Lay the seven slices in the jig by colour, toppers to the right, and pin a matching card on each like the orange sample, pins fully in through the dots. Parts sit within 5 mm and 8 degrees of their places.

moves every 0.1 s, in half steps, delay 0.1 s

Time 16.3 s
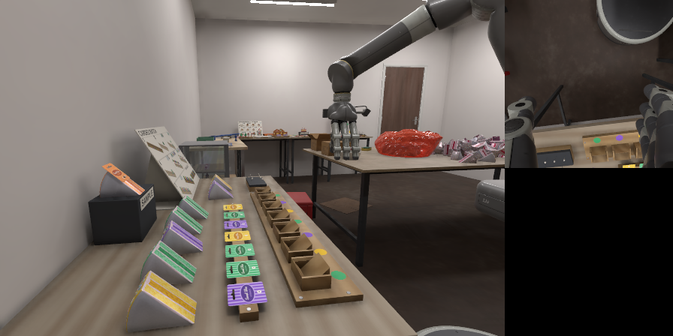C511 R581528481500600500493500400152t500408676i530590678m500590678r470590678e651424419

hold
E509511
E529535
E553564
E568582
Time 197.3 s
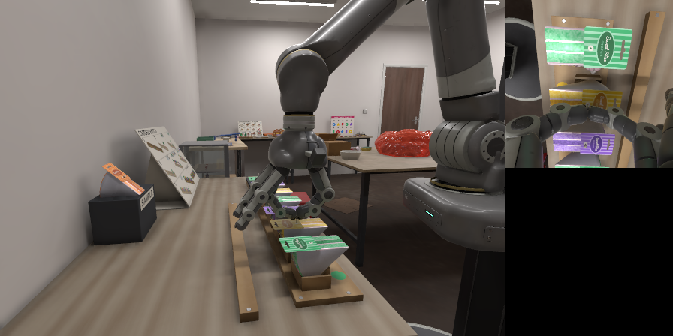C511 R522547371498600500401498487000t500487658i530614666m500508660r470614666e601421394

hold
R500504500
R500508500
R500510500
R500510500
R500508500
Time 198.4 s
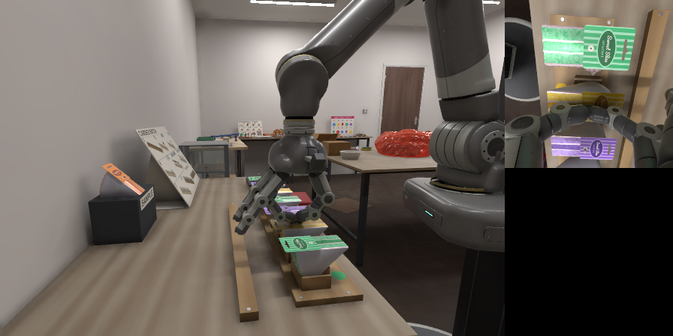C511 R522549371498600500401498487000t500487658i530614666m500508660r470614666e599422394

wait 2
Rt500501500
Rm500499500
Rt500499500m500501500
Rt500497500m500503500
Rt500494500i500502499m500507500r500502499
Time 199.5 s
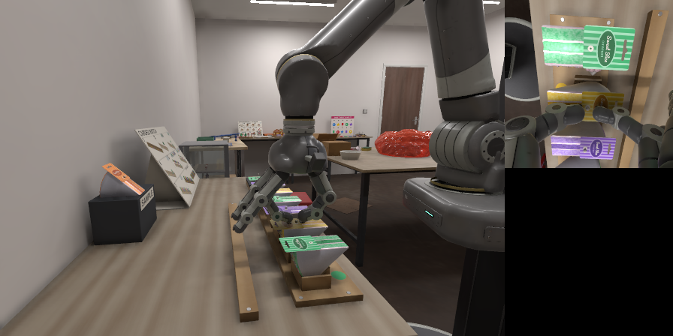C511 R522549371498600500401498487011t500482658i530619662m500516661r470619662e600422394

Ri500503497m500500499r500503497
R499498506
R499488523i500502499
R496480544
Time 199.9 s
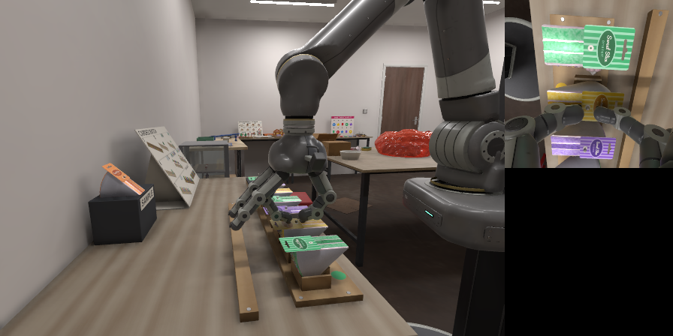C511 R522549371498600500401498487012t500481658i530624658m500517660r470624657e600422394

R493484572
R490490595
R491494605
R491496605
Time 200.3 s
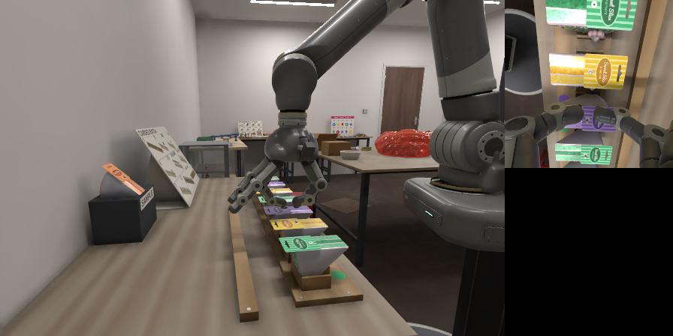C511 R521546383498600500401498487012t500481658i530625657m500517660r470624657e603421397

R489496606
R489496606
R489498606
R489498606
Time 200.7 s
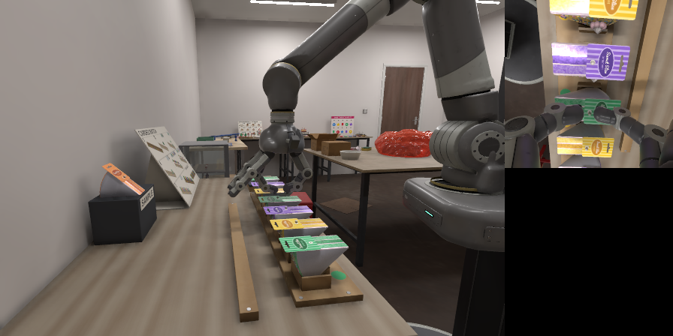C511 R518545410498600499401498487012t500481658i530625657m500517660r470624657e601421402

R491496605
R491496607
R489498606
R489498606
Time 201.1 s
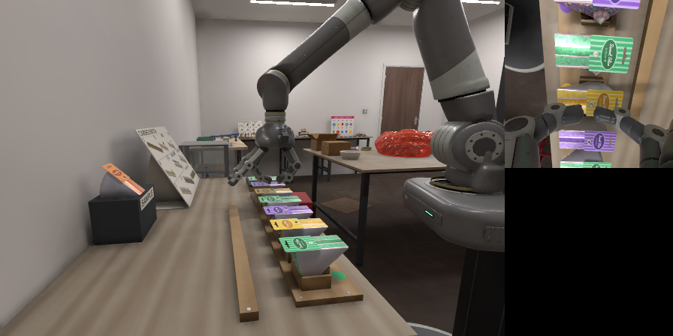C511 R516544434498600499401498487012t500481658i530625657m500517660r470624657e597423408

R491498605
R491496605
R489498606
R489498606
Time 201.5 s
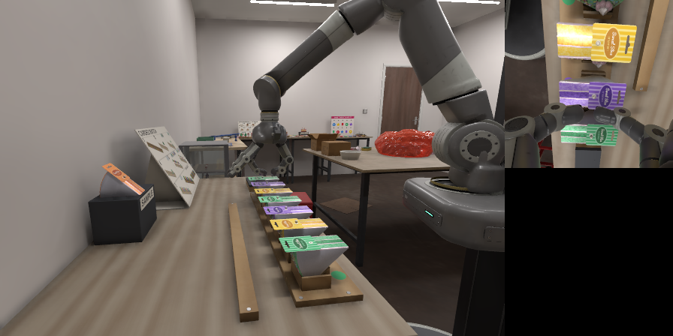C511 R514543457499600499401499487012t500481658i530625657m500517660r470624657e590427416

R491498605
R491496605
R489498606
R489498606
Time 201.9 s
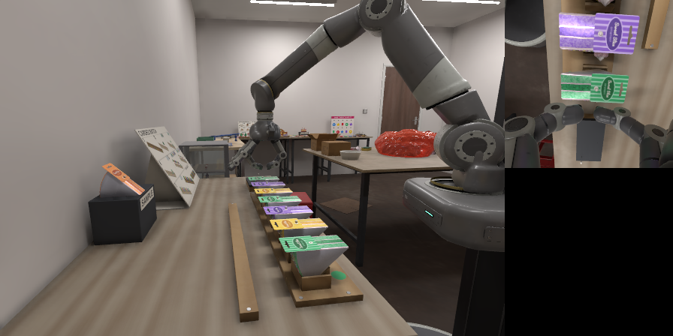C511 R511543481499600499401499487012t500481658i530625657m500517660r470624657e583433427

R491500605
R491502605
R491510605
R490518603
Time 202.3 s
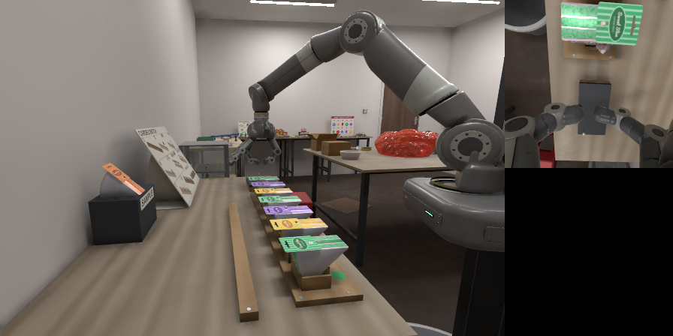C511 R509543505499600499401499487012t500481658i530625657m500517660r470624657e577443440

R492532593
R492544576
R495546548
R497538523
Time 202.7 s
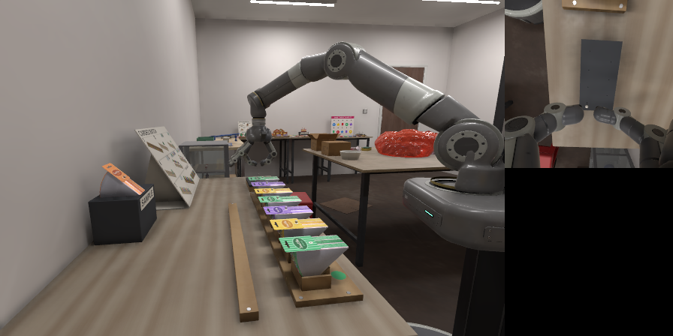C511 R507549525499600499401499487012t500481658i530625657m500517660r470624657e571458453

R499522506
R498510500
hold
hold
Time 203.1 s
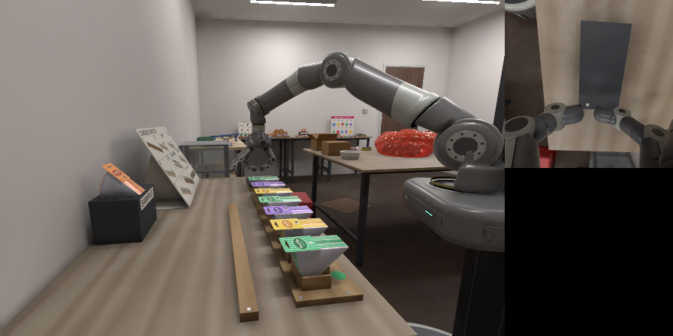C511 R507555528499600500401499487012t500481658i530625657m500517660r470624657e570462456

hold
R500508500
R502516500
R502518500
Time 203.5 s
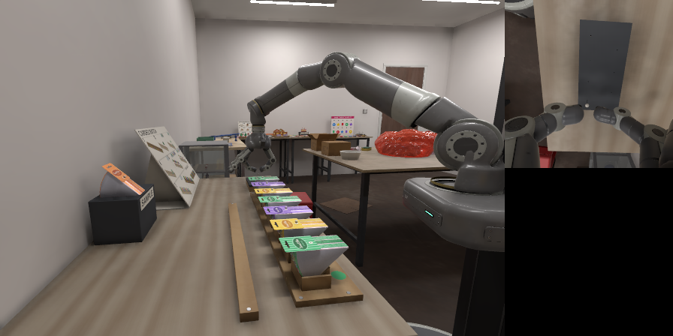C511 R507557528498600500401498487012t500481658i530625657m500517660r470624657e570462456

R500514500
hold
R500502500
hold
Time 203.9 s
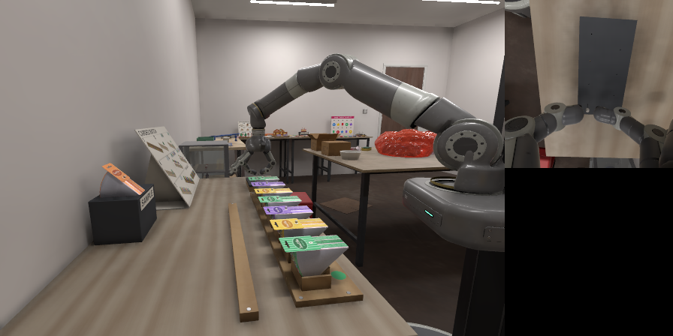C511 R507559528498600500401498487012t500481658i530625657m500517660r470624657e570463456

hold
Rt500504500m500496500
Rt500505500m500495500
hold
Rt500504500m500495500
Rt500503500m500495500
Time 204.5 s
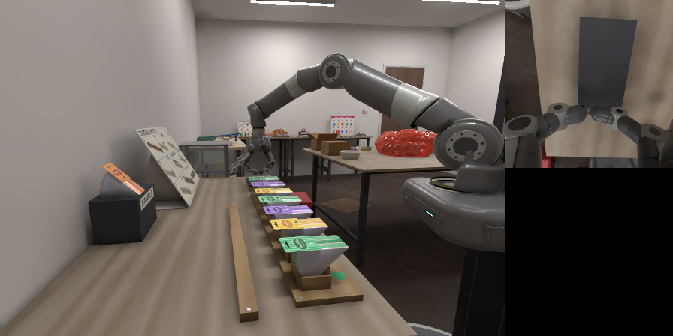C511 R507559528498600500401498487004t500485658i530625657m500513660r470624657e570463456

Rt500504500m500495500
R500496500t500504500
R500474500t500499500m500499500
R501450496t500500499i500497502m500497498r500497503
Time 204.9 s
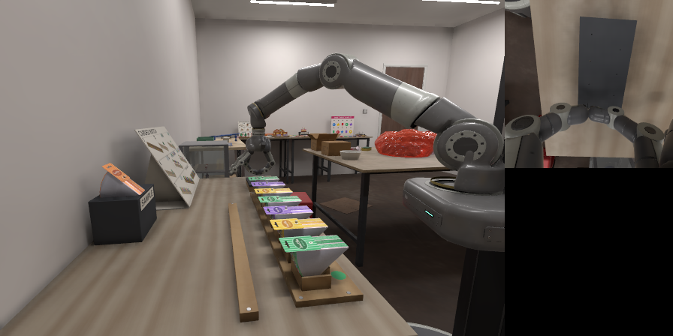C511 R507559528498600500401498487000t500488658i530625657m500509661r470624657e570462456

R502434473t500501499i500496504m500496498r500495505
R504430450t500502499i500494505r500493506
R508442424i500493506r500495504
R510462407i500495504r500498501
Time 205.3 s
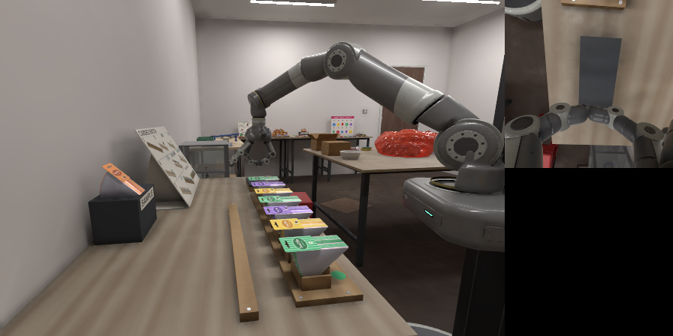C511 R507546523498600500401498487000t500487658i530621660m500508660r470620661e573454451

R510478399i500497502r500497502
R512488396r500496503
R511492394i500498501
R509494395
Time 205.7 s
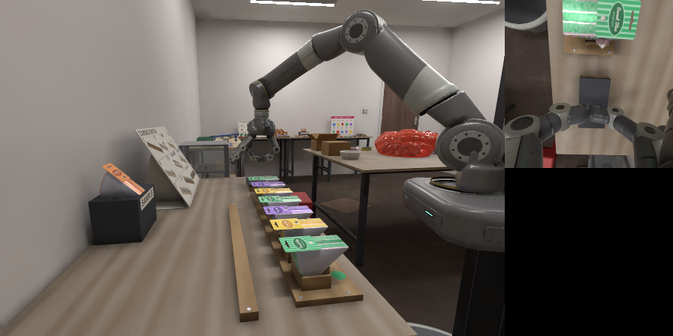C511 R510540501498600501401498487000t500487658i530615665m500508660r470615665e579439436

R509496395
R512498396
R511498394
R509498395
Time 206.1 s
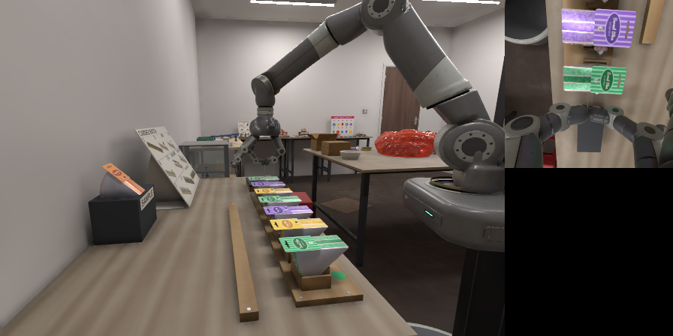C511 R512539478498600501401498487000t500487658i530614665m500508660r470613666e587430424

R510498397
R512496396
R510496397
R509498395
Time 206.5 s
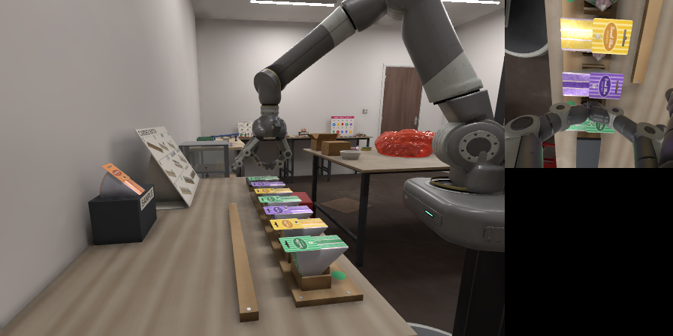C511 R514538454498600501401498487000t500487658i530614665m500508660r470613666e594425414

R510498397
R512496396
R512498396
R510498397
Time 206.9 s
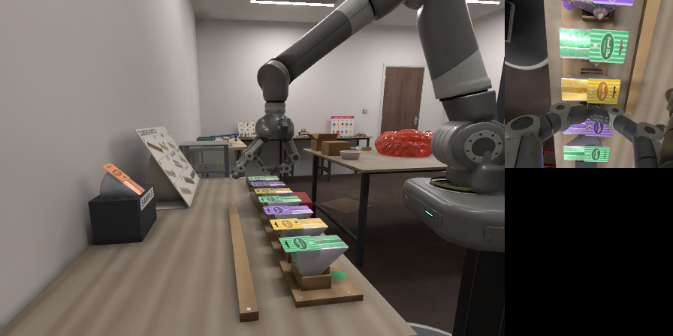C511 R517538431498600500401498487000t500487658i530614665m500508660r470613666e601421406

R509498395
R509498395
R510496397
R512498396
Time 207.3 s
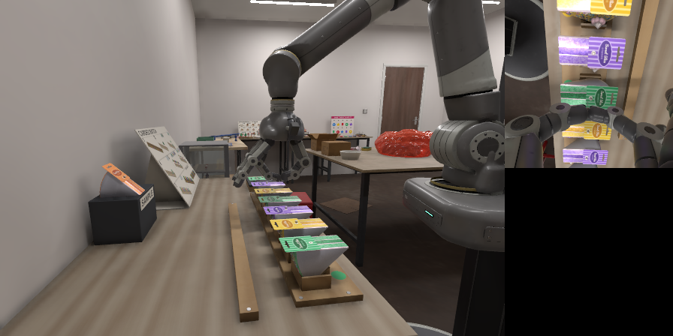C511 R519537407498600501401498487000t500487658i530614665m500508660r470613666e606420401

R511498394
R510498397
R510498397
R510500397
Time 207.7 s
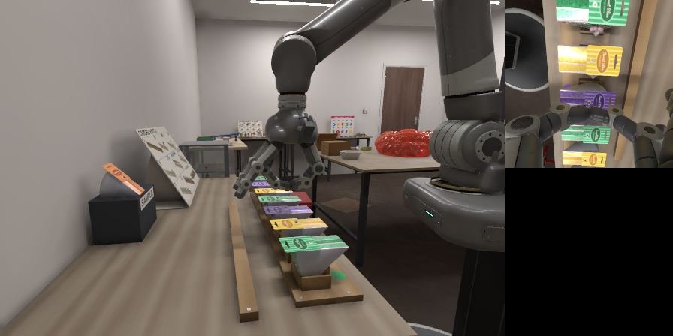C511 R521537384498600501401498487000t500487658i530614665m500508660r470613666e607420397

R510504397
R511506401
R510510413
R507514435
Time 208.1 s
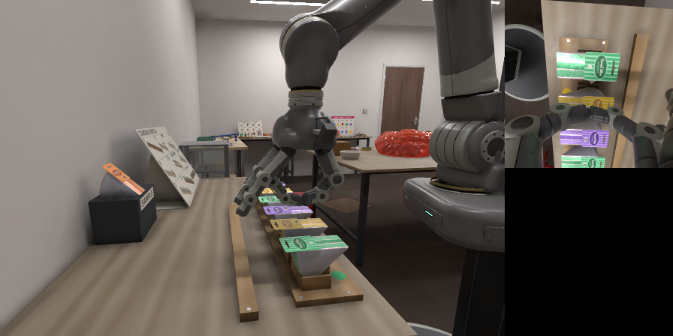C511 R523538361499600501401499487000t500487658i530614665m500508660r470613666e604420393

R505516462
R502512481
R501506494
R500504498
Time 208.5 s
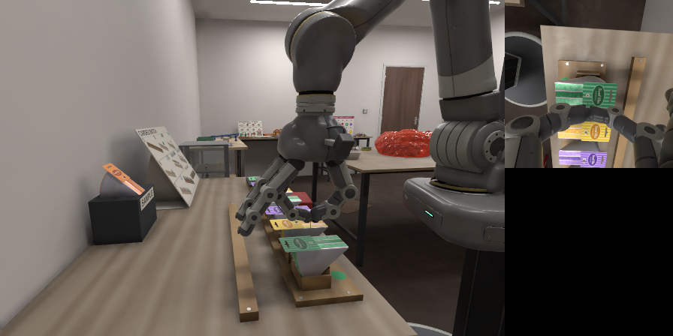C511 R524540351498600501401499487000t500487658i530614665m500508660r470613666e601422391

hold
hold
hold
R500506500
R500512498
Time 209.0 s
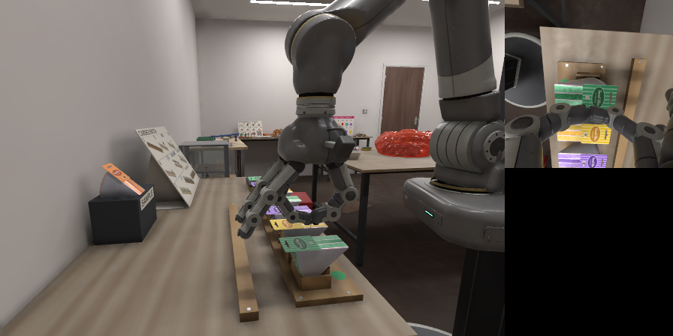C511 R524541351498600500401498487000t500487658i530614665m500508660r470613666e601422391

R500514498
R502512500
R502510501
R500510500
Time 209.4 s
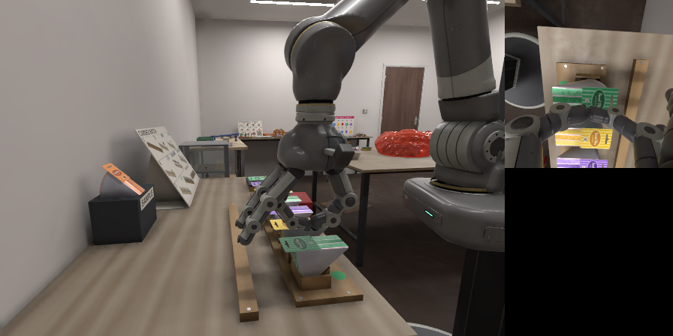C511 R524544350499600500401499487000t500487658i530614665m500508660r470613666e599422390

R500508500
R500504500
hold
hold
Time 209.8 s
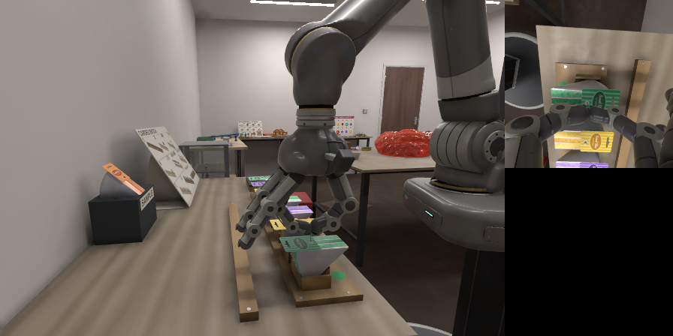C511 R525545350498600500401498487000t500487658i530614665m500508660r470613666e598423390

R500506500
R500512500
R500510500
R500506500
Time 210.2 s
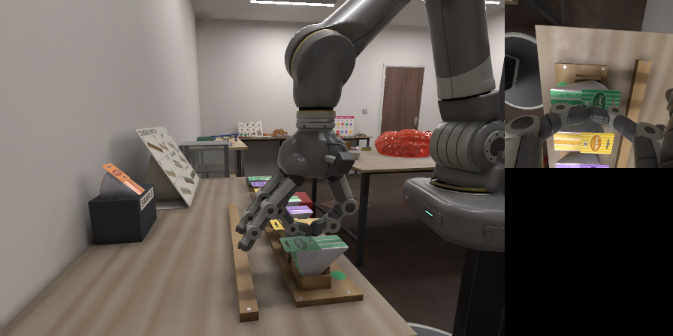C511 R525547350498600500401498487000t500487658i530614665m500508660r470613666e598423390

hold
hold
hold
R498504500
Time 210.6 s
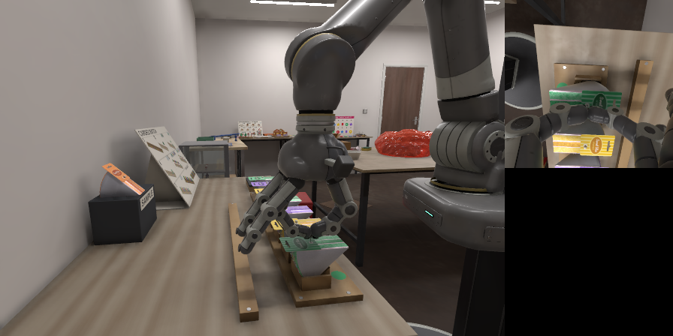C511 R525547350498600500401498487000t500487658i530614665m500508660r470613666e597423390

R498508500
R500510500
R500510500
R500508500
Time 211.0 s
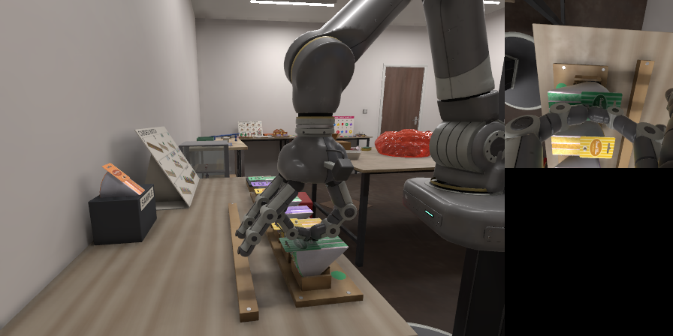C511 R524549350498600500401498487000t500487658i530614665m500508660r470613666e597423390

hold
R500500500
R500498500
hold
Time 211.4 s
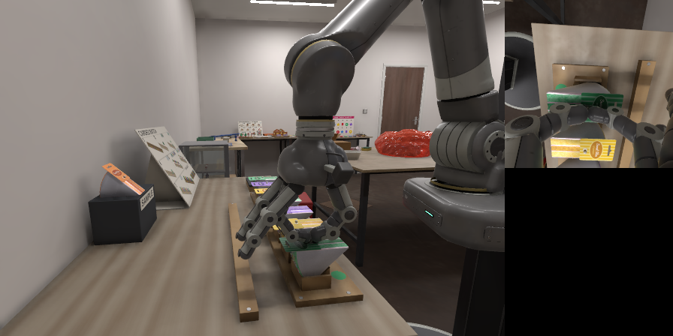C511 R524550350498600500401498487000t500487658i530614665m500508660r470613666e596423389

R500498500
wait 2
Ri500499501m500498499
Rt500501500i500499500m500499500
Rt500499500i500500499m500501500
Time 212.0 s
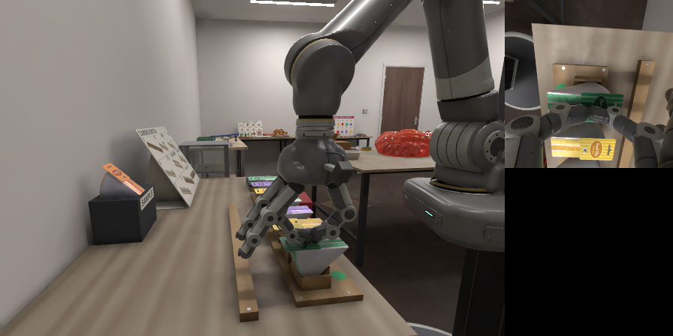C511 R524549350498600500401498487000t500487658i530613666m500508660r470613666e596423390

Rt500497500i500501499m500502500
Rt500495500i500503498m500507500r500502499
Rt500487501i500506497m500514500r500507495
Rt500487501i500507495m500515500r500508493
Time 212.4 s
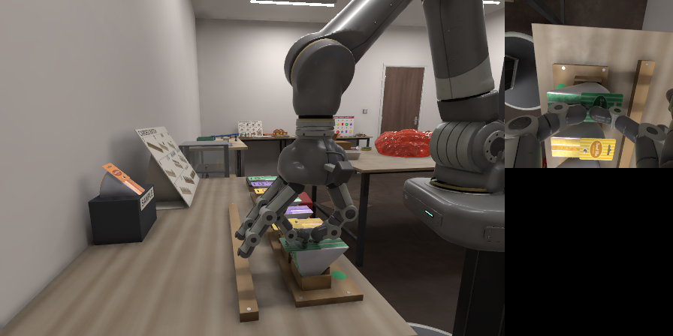C511 R524549350498600500401498487006t500484658i530615664m500513660r470615665e596423390

Ri500507495r500507494
Rt500495500i500504496
Rt500498499i500505496
Ri500505496r500505496
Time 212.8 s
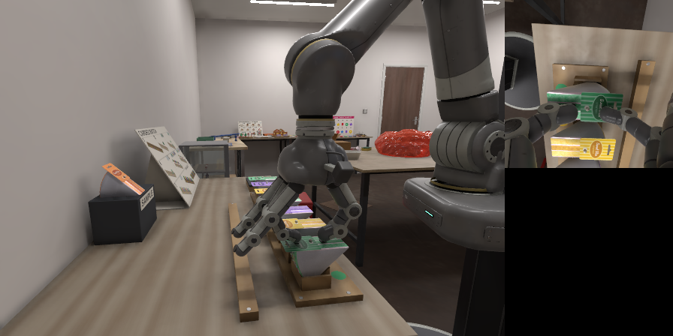C511 R524549350498600500401498487029t500473659i530620661m500525661r470621661e596423390

hold
R500496500
R500480500i500502498
R500460502
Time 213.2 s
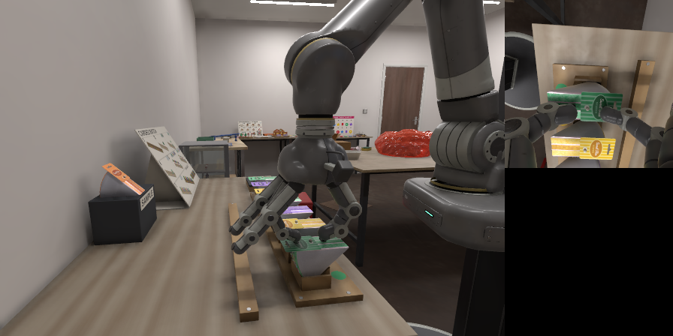C511 R524549350498600500401498487030t500472658i530623659m500526661r470624657e596423390

R500438502
R501424504
R504414507
R507408513
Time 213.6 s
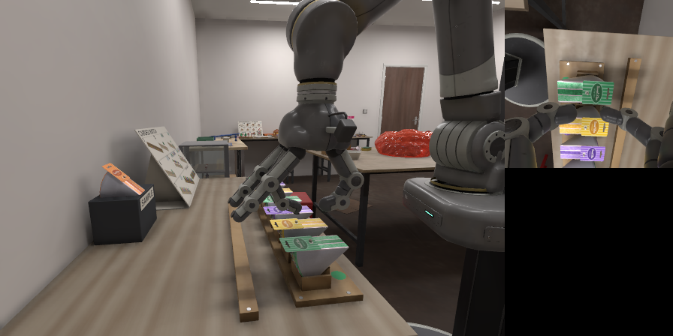C511 R525534351498600500401498487030t500472658i530623659m500526661r470625657e603421391

R508410517
R507420519
R506436515
R505454511
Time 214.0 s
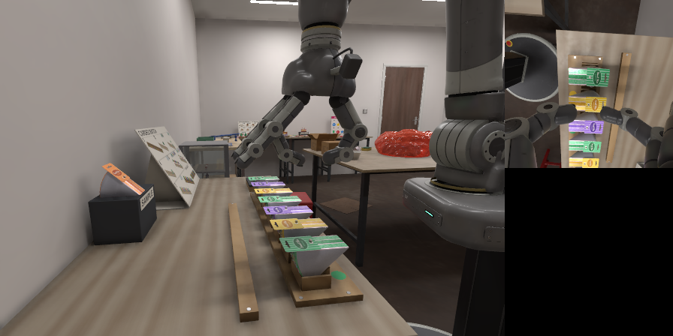C511 R526515354498600500401498487030t500472658i530623659m500526661r470625657e613419394

R502478508
R499494504
hold
hold
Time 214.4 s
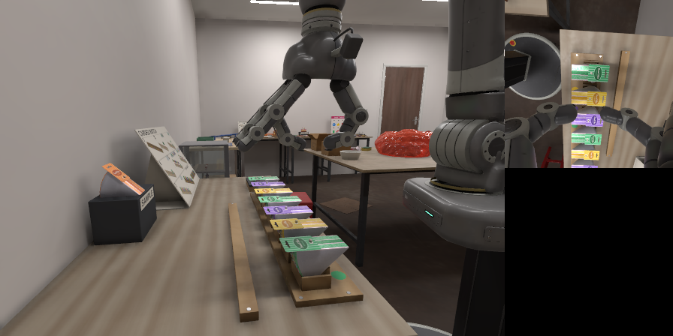C511 R527510356498600500401498487030t500472658i530623659m500526661r470625657e616418395

R496512517t500505500i500502498m500495500
R493528537
R489544554t500505500m500494500
R489556563t500503500m500495500
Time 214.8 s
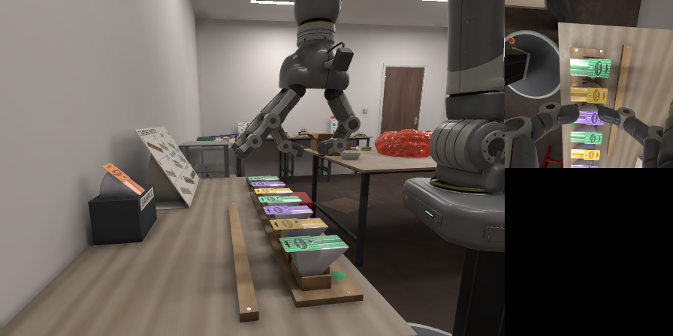C511 R526513360498600500401498487024t500475658i530622659m500522661r470625657e616418395

R486564567t500503500
R486566567t500503500
R486568567t500499499m500498499
R488568567t500500499i500500499m500497499r500496503
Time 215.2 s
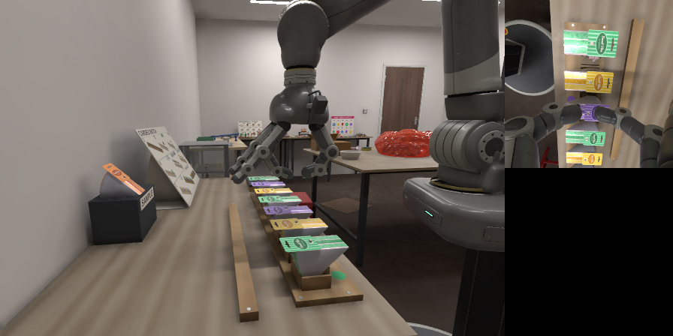C511 R523527374499600500401499487016t500478658i530622660m500518661r470625657e612419396

R489564563t500500499i500503497m500498499r500499500
R489556554t500502499i500501499m500498499r500497503
R491542537t500503500i500503497m500501500r500503498
R496528524i500503497
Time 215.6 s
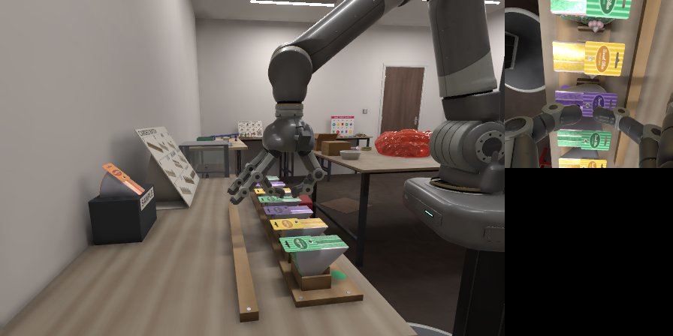C511 R520543389499600500401499487013t500479657i530619662m500515659r470623658e604420398

R499516513i500505496
R499508504i500508493
Ri500505496
Ri500504497
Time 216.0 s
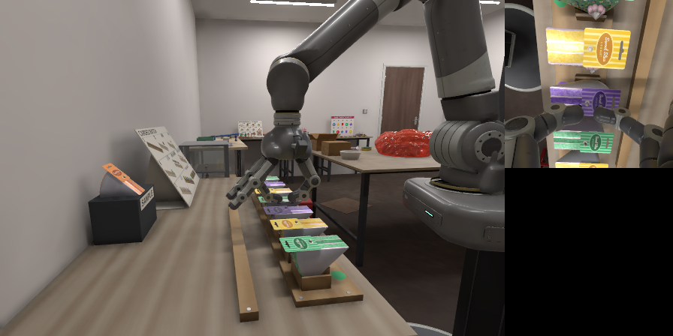C511 R519546391499600500401499487012t500481658i530623659m500516660r470625657e601421399

hold
hold
R502508500
R502514500
R502514500
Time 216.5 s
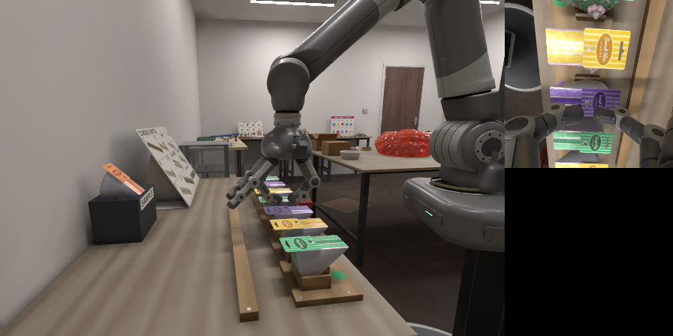C511 R519547391498600500401498487012t500481658i530624658m500516660r470625657e601421399

R500512500
R500508500
hold
hold
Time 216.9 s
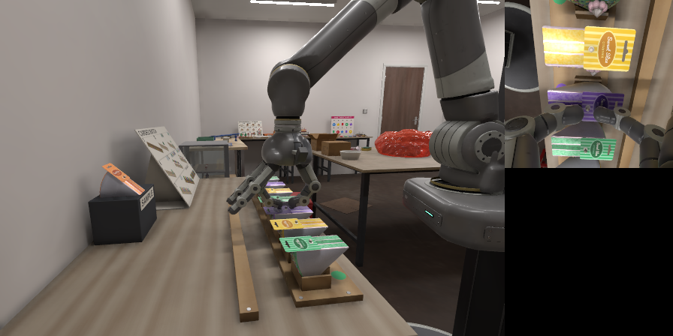C511 R519549391498600500401498487012t500481658i530624658m500516660r470625657e600422399

hold
Rt500505500m500496500
hold
Rm500495500
Rt500504500m500495500
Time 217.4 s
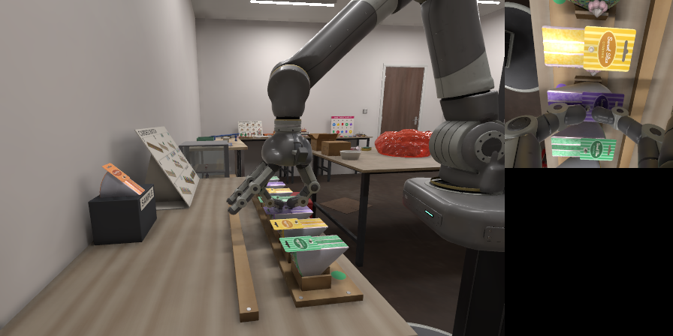C511 R519549391498600500401498487005t500485658i530624658m500513660r470625657e600422399

Rm500496500
Rt500504500m500495500
Rt500504500
Rt500500499m500499499
Ri500498501m500498498r500497502
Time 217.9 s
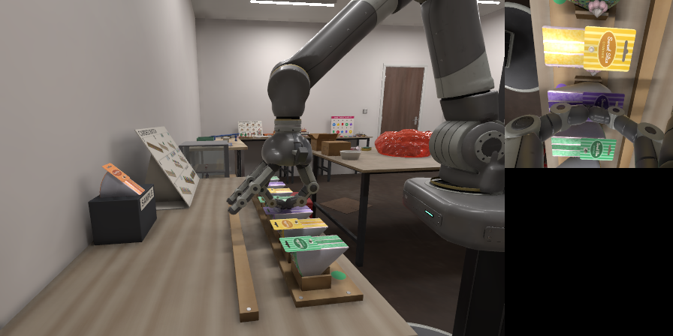C511 R519549391498600500401498487000t500488658i530624658m500509660r470625657e600422399

Ri500497503r500496504
Rt500502499i500497503m500497499r500495504
Ri500499501r500493505
hold
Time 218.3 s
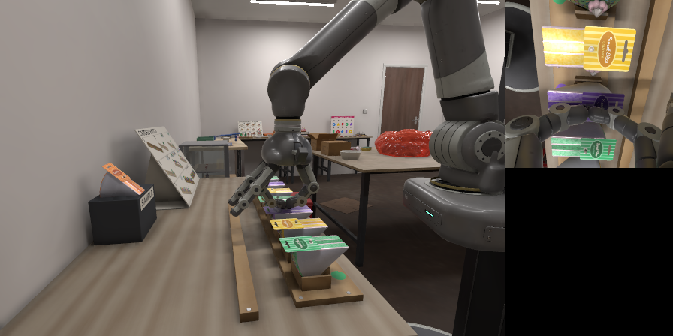C511 R519549391498600500401498487000t500487658i530619662m500509660r470621660e600422399

Rr500495504
R500502500
hold
R500502500
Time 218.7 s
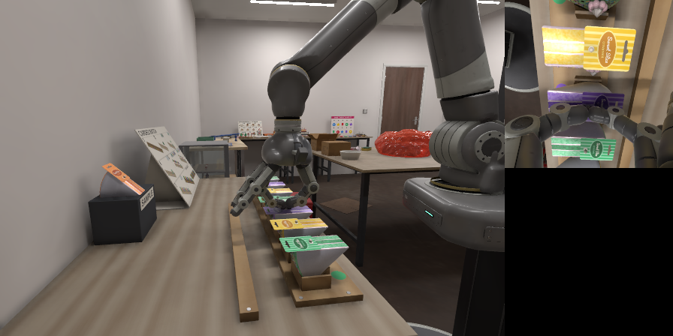C511 R519549391498600500401498487000t500487658i530619662m500508660r470614665e600422399

hold
R500500500
R500498500
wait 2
R500502500
R500504500
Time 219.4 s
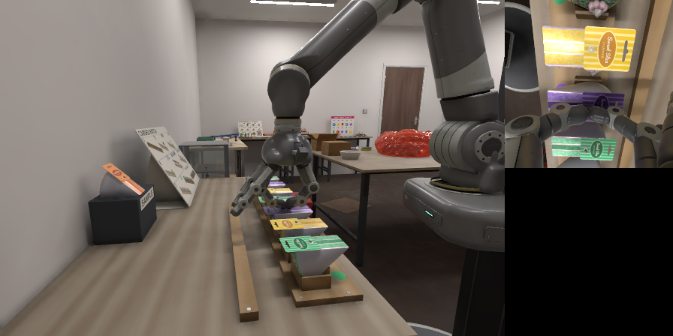C511 R519549391498600500401498487000t500487658i530619662m500509660r470613666e600422399

hold
hold
hold
hold
